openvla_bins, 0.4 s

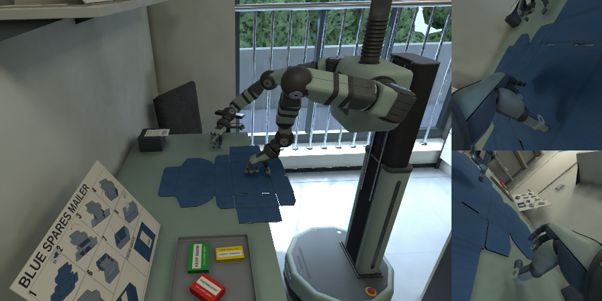R -44 -8 1383, -19 98 6, -39 -2 -92, 31, tips 13 9 91, 13 70 91, 5 36 62, -9 34 55. L 128 95 1196, 2 88 47, 98 8 -20, 60, tips 13 11 103, 13 -88 104, 5 -36 62, -8 -33 56. Base. Camera 693, -2 -88 -48

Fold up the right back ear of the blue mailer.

128 128 127 128 128 128 99 128 128 128 128 128 128 128 128 128 128 128 128 127 129 127 128 128 128 192 128 128 128 128 128 128 128 128 128 128 128 128 128 128 128
